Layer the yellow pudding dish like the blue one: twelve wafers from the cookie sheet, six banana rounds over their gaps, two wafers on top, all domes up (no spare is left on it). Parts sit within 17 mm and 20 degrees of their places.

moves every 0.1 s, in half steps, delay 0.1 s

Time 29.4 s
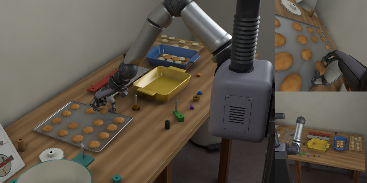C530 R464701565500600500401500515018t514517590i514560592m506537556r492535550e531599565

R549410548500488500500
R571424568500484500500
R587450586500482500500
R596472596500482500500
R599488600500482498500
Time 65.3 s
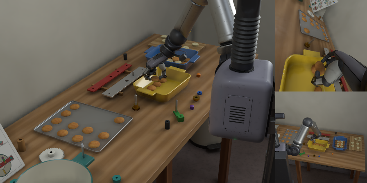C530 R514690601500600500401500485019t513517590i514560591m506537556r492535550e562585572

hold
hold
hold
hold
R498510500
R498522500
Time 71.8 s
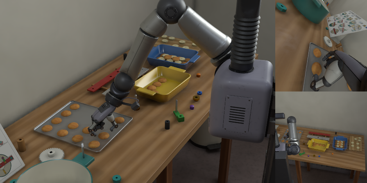C530 R465704532501600500410501456033t513508591i512571593m506537562r492534555e524598543

hold
hold
R502504500500500500500
hold
hold
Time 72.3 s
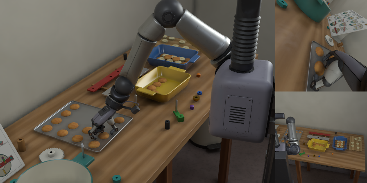C530 R465707531500600500410500456033t512508591i512570592m506537562r492534555e522599541

hold
Rt501505499i501495499
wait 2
Rt501505500i501495500
hold
Ri500495501
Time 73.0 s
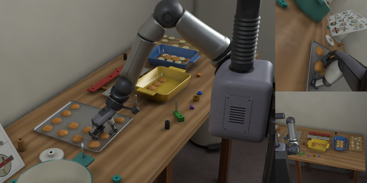C530 R465707532500600500410500456025t513513590i513565591m506537562r492534555e522600541

Rt500502500i500495501
Rt500498500i500499500
Rt499500499i500498499m500500498r500500498
Rm500500497
Rt500504500i500497500r500500498
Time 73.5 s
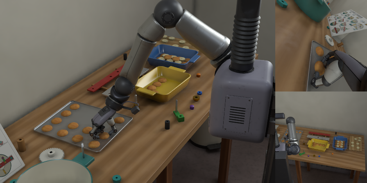C530 R465707531500600500410500456022t514514590i514562591m506537562r492534555e522600541

Rm500500497r500500498
Rr500500498
Rm500500497r500500498
Rt501503499i501497499r500501498
hold
R500500498
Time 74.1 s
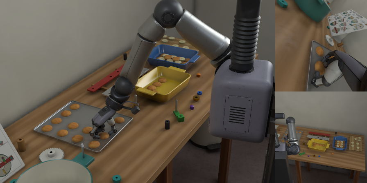C530 R465707532500600500410500456020t513516591i514561591m506537557r492534551e522600541

R500490498
R500476498
R502456500e527472527
R504438502e541464543
R507418511500502500500e557454549
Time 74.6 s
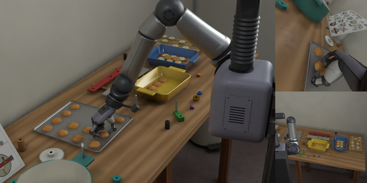C530 R465705532500600500410500455019t514517590i514561591m506537556r492535550e524598543

R509404525500504500500e564444517
R517398548500508500500e568440486
R528404572500510500500e566442469
R542428593500512500500e560454487
R552452611500512500500
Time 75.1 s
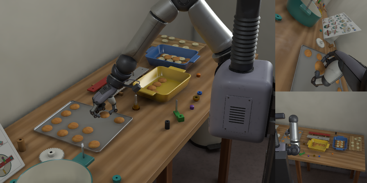C530 R467687538500600500409500458019t514517590i514560591m506537556r492535550e536587546

R559476621500514500500
R564490624500514498500
R570496623500514498500e540492551
R575498619500512498500e541496549
R579500618500512500500e541496547
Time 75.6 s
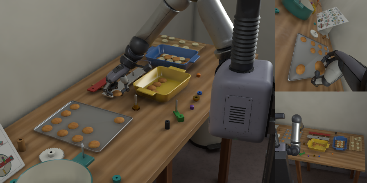C530 R479681562500600500406500467019t514517590i514560591m506537556r492535550e546583553

R582500614500514500500
R588500611500514500500
R590500607502514498500
R595500603502514498500e544502535
R597500600502512498500e541504531
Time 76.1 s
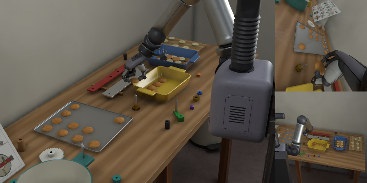C530 R495681586500600499403499476019t514517590i514560591m506537556r492535550e555582563

R596506592500512500500e535506532
R593514581500510500500e515510526
R581524568500508500500e493516523
R566534554500506498500e485522526
R548542538e492524533
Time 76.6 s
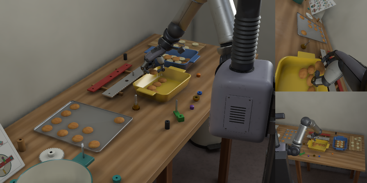C530 R513683604499600499401499483019t514517590i514560591m506537556r492535550e560584569

R531544526e500524538
R519540512502502500500e504522533
R509530505e503516525
R504518500e502510514
hold
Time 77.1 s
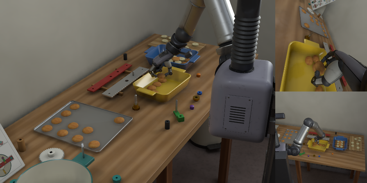C530 R520691610500600500401500485019t514517590i514560591m506537556r492535550e560588575

hold
hold
hold
R498510498
R498522498
R498540498
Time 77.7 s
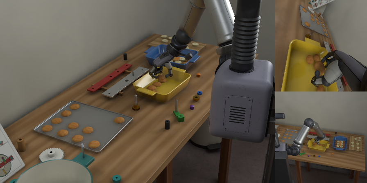C530 R520693610500600500401500486019t514517590i514560591m506537556r492535550e560589576

R498554498
R498558498
R500556498
R500544498
R500532498
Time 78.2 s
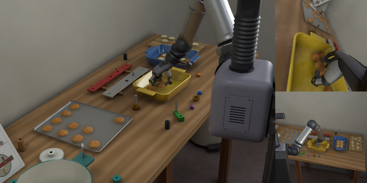C530 R520702610500600500401500486019t514517590i514560591m506537556r492535550e561595584

R492520497
R487510494
R485504494
R485500494
hold
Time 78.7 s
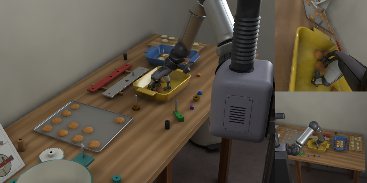C530 R518707610500600500401500485019t514517590i515560590m506537556r492535550e561598587

hold
hold
hold
hold
Ri500498500
Rt500501500i500499500
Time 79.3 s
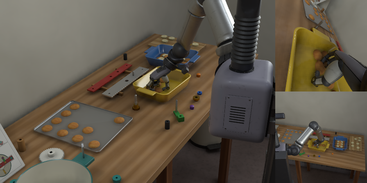C530 R517707610500600500401500486019t514517590i515560590m506537556r492535550e561599587

R498498500t500499500i500501500
Rt500497500i500502500e488500497
Rt500496500i500503500
R500498498
Rt500499500
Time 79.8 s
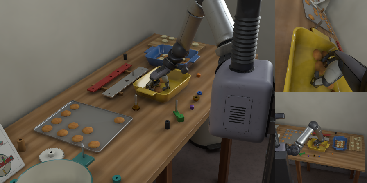C530 R517707610500600500401500485023t514514590i514563591m506537556r492535550e560598586

Rm500500501r500500501
R500498498
Rt499500500i499501500m500500503r500499502
R500494498m500500504r500499503
R500486498r500499503
R500472498i500501501m500500503r500500503
R500454498
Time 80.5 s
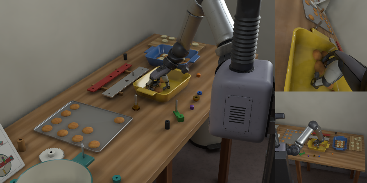C530 R517706610500600500401500486024t513514590i513564591m506537560r492534553e560598586

R498434498
R495414493
R486400484
R462400465e476446415
R436412444
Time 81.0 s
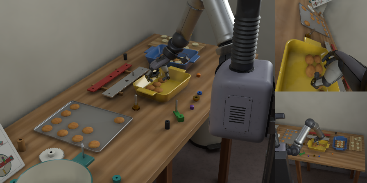C530 R516693609500600500401500486025t513514590i514565592m506537562r492534555e559590577

R414438424
R400464410
R396484404498502500500e457490439
R395494399e452496442
R395498397500502500500e450500442
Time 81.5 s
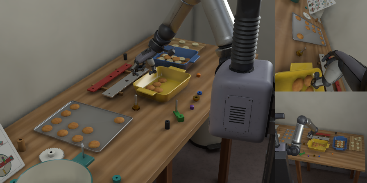C530 R500681595500600500401500486025t513514590i514565592m506537562r492534555e552583561

R395498395500502500500e452504442
R395498393e453508440
R397498394e451512438
R400500392e451516434
R402500390500502502500e452520430
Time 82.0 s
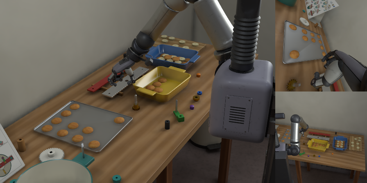C530 R479681575501600500401501487025t513514590i514565592m506537562r492534555e542584548

R402500388e454524428
R404504388500502500500e458524445
R412514393e459528467
R421528402e459532485
R434542422500502502500e459536507
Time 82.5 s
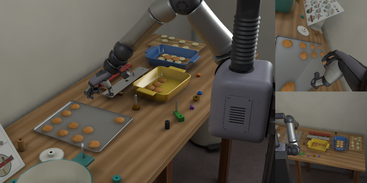C530 R460682553501600500401501488025t513514590i514565592m506537562r492534555e533588536

R451554440e459540522
R468558460e466538536
R481556476
R491544487
R497532494
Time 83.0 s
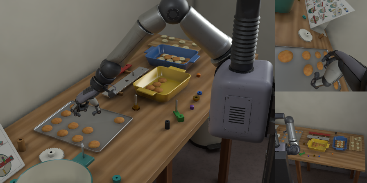C530 R451692541500600500401500489025t513514590i514565592m506537562r492534555e525596539

R500518498
hold
hold
R500500498
hold
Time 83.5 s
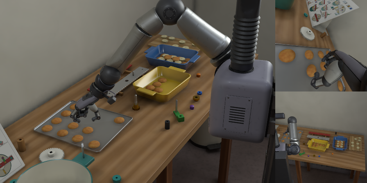C530 R450697540500600500401500489025t513514590i514565592m506537562r492534555e524598545

hold
R502508498t500495501i499505500
R502518498
R502530500
R502538502e494544584
R502542502
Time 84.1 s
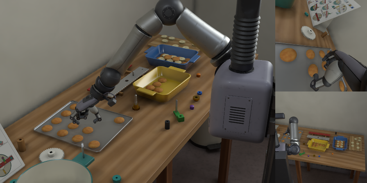C530 R450699540500600500401500489031t513509591i513570592m506537562r492534555e523601550

R500540502
R500532500
R500524498
hold
hold
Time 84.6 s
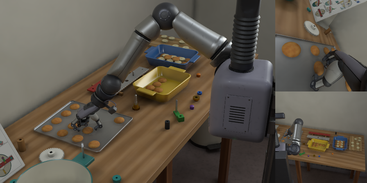C530 R450707541500600500401500489032t513509591i513570592m506537562r492534555e522609562

Ri500500501
Rt500499501
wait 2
Rt500504499i500495499
hold
Rt500504499
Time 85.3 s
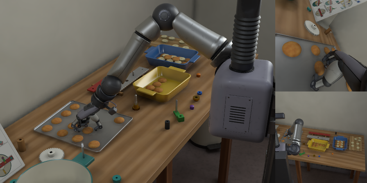C530 R450707541500600500401500489029t513510591i513568591m506537562r492534555e521610562

Rt501505500i501495500
hold
Ri501496501
Rt500502500i500496501
Rt500499500i500499500
R502502498t500501499i500498499m500500498r500500498
Rm500500497
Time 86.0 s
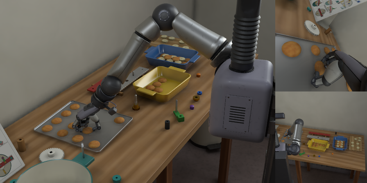C530 R450707540500600500401500489022t514515591i514562591m506537562r492534555e521610562

Rt500503500i500497500r500500498
Rm500500497r500500498
Rr500500498
Rt500503500i500496500m500500497r500500498
Rt500503499r500501498
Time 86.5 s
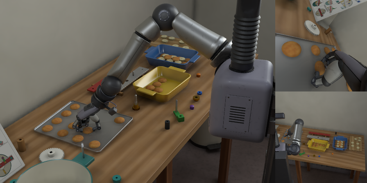C530 R450707540500600500401500489020t513516591i514561591m506537558r492534552e521610563

hold
R500500498
R502490498
R502476498
R502452500
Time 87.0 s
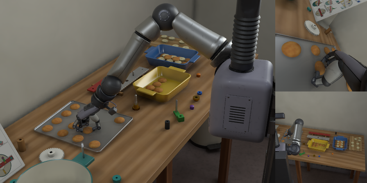C530 R450707541500600500401500489019t513517590i514560592m506537556r492535550e521610562

R506432501m500500501
R513410512
R523394525t500501500
R541392549500500500500
R562404572500500500500
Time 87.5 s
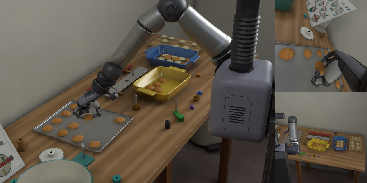C530 R452692543500600500401500489019t514517590i514560592m506537557r492535550e525596545

R582434594
R593462605500498500500
R598484608
R603494606e573480583
R605498605e569486566
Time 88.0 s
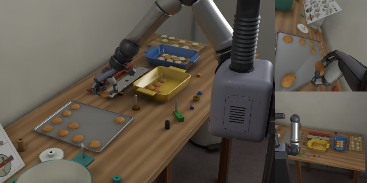C530 R468681563500600500401500488019t514517591i514560592m506537557r492535550e539585549

R607500603500498498500e566490556
R607500603e563492549
R607500603500498498500e561496547
R609500603e557498543
R609500601500498500500e556500539
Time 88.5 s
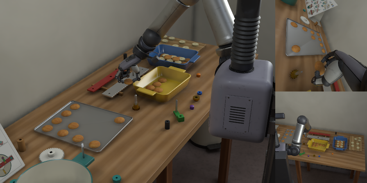C530 R489681584500600500401500487019t514517591i514560592m506537557r492535550e553583562

R611500599e552504534
R612502597e537506528
R610504593e512508519
R603510588500498498500e486512517
R590522577e469522521
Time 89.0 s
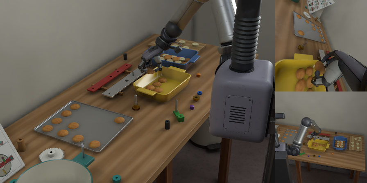C530 R511682605499600499401499486019t514517591i514560592m506537557r492535550e563583569

R575532565e474528531
R557542547e487530539
R539546531e501530540
R522542517e504524535
R511532507502500500500e505518525
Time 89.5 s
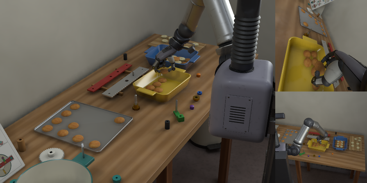C530 R524689616500600499401500485019t514517591i514560592m506537557r492535550e559589576

R504520500
R500510498
hold
hold
hold
R500508498
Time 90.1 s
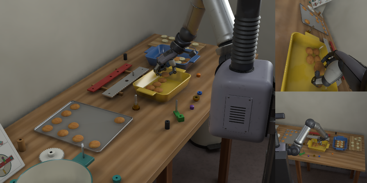C530 R525692617500600500401500485019t514517591i514560592m506537557r492535550e560591579

R500522498
R500540498
R500554500
R498558500
R500556498
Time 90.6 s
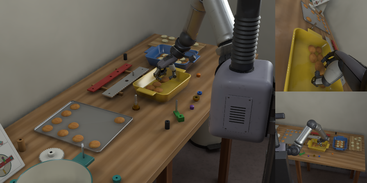C530 R525699617500600500401500485019t514517591i514560592m506537557r492535550e560594582

R498544498
R500532498
R496518502e495514511
R494508503e489510505
R492502503
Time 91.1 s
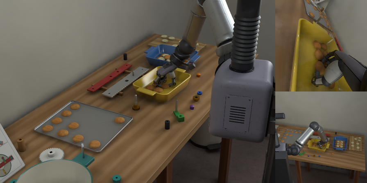C530 R525707617500600500401500485019t514517591i514560592m506537557r492535550e562600588

R492500503
R494500503
hold
hold
hold
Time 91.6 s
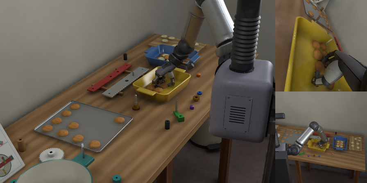C530 R523707618500600500401500485018t514517591i514560591m506537557r492535550e560600588

hold
Ri500498499r500500501
Ri500499500r500500501
R500498498t500499500i500501500r500500499
Rt500497500i500502500r500500499
Rt500496500i500504500
hold
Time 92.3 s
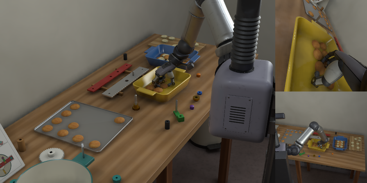C530 R523707618500600500401500485021t514515591i514561591m506537557r492535550e560600588

hold
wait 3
R498494498
R498486498i499501500m500500502r500499502
R500472498m500500503r500499504
R500454498t500501500m500500504r500499504
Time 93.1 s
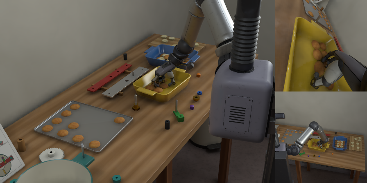C530 R523706618500600500401500485025t514513591i514564591m506537557r492535550e560600588

R498436498m500500503r500500503
R491418491m500500502r500500502
R478408481e483446436
R452414460m500500501e474450429
R424432439e464458427
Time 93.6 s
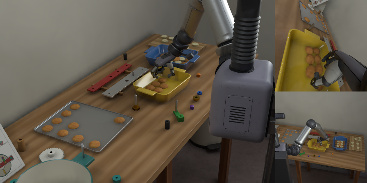C530 R522694617500600500401500485024t514514591i513565591m506537562r492534555e559592580

R404456423500502500500e461470433
R393476415e456480443
R389490411e454490448
R388496409
R386498408500502500500
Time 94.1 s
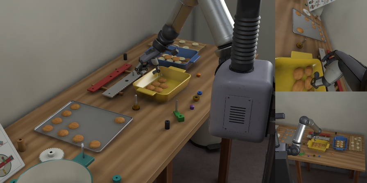C530 R504685603500600500401500486024t514514591i513565591m506537562r492534555e551586566

R386500408
R386500408e445508449
R388500409e442514445
R388498409500502502500e440518441
R388498409
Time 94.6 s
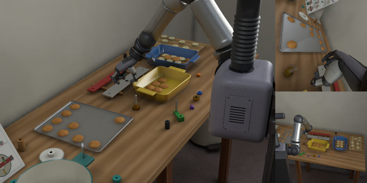C530 R482685585501600500401501487024t514514591i513565591m506537562r492534555e541587556

R388498409
R386498408
R386500408500502500500
R388502409e447544440
R393508411e454546461
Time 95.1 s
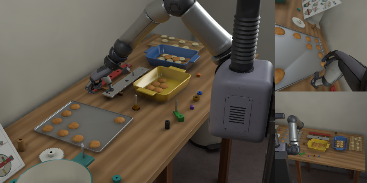C530 R459685567500600500401500488024t514514591i513565591m506537562r492534555e529592543

R401514416e458546479
R415526430e460548493
R432536446500502502500e462550498
R452544460e468548500
R469546474e473542503
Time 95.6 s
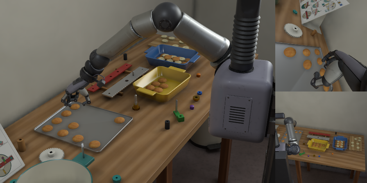C530 R440689552501600500401501489024t514514591i513565591m506537562r492534555e520602537

R483540486e481532506
R493532491
hold
R500508498
hold
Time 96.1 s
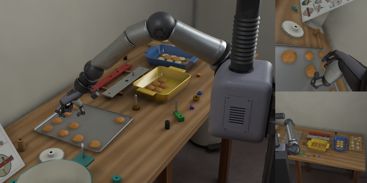C530 R436696548500600500401500489024t514514591i513565591m506537562r492534555e516608537

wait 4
R502498498
hold
hold
R504506498t499494501i499506501
R504516500
R506530501
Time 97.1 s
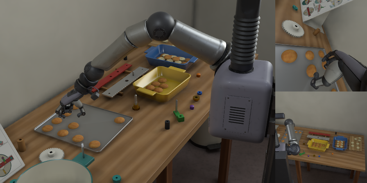C530 R436697548500600500401500489028t513511591i513568592m506537562r492534555e516608538

R504540500
R504542498
R502540500
R502532498
R502522498
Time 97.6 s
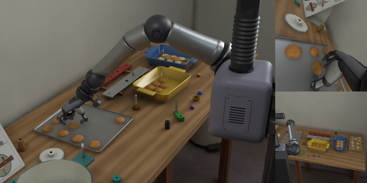C530 R436705549500600500401500489033t513508592i512570592m506537562r492534555e514612542

R502512498
hold
hold
hold
Rt501505499i501495499
hold
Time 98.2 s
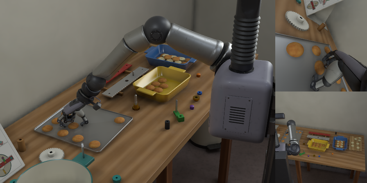C530 R437707549500600500401500489033t513508591i512571592m506537562r492534555e514614543

hold
Rt500505500i500495501
Ri500495501
Rt500504500
Ri500495500
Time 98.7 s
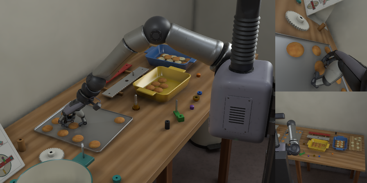C530 R436707548500600500401500489022t513515591i513563592m506537562r492534555e514614544

Rt500498500i500498500
Rt500500499i501497499m500500498r500500498
Rm500500497
Rt500503499i500497499r500500498
Rt500503500m500500497r500500498
Rr500500498
